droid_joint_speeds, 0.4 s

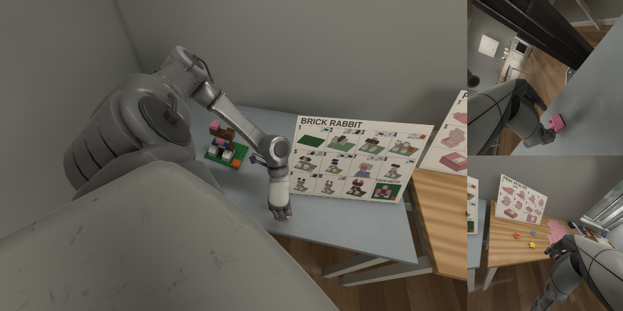R joints 23 47 -4 126 40 -100 34, 588 -382 355, 0 0 -100, 100 -2 0, 104, tips 9 -10 133, 25 112 135, 7 113 135, -11 113 131. L joints 38 62 -86 98 -62 38 45, 387 186 51, 27 -29 -92, 73 68 0, 25, tips 14 -22 134, 16 -80 136, 7 -47 80, -11 -43 71. Torso joints 828. Base. Head 55 55. Camera 96 59 766, 33 47 -82, 82 -57 0

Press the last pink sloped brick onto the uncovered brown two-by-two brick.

[0.00, 0.00, 0.00, 0.00, 0.00, 0.00, 0.00, 0.00, 0.000, 0.000, 0.000, 0.000, 0.000, 0.000, 0.000, 0.000, 0.000, 0.000, 0.000, 0.000, -0.01, -0.03, 0.00, -0.04, 0.00, 0.00, -0.02, 0.76, 0.000, 0.000, 0.000, 0.000, 0.000, 0.000, 0.000, 0.000, 0.000, 0.000, 0.000, 0.000, 0.000, 0.000, 0.000, 0.000, 0.00, 0.00]
